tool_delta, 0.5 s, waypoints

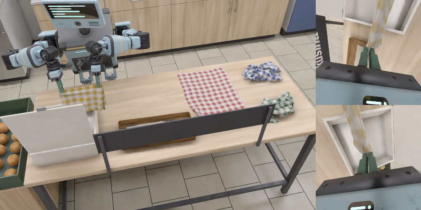R -561 1085 1194, 14 92 -36, 17 -38 -91, 5. L -366 1087 1232, 1 93 -38, -17 37 91, 7. Base. Camera 1386, -2 71 70, 100 3 0

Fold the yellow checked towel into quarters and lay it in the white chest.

R498501501500499501502 L497499501500499500499 B544428499
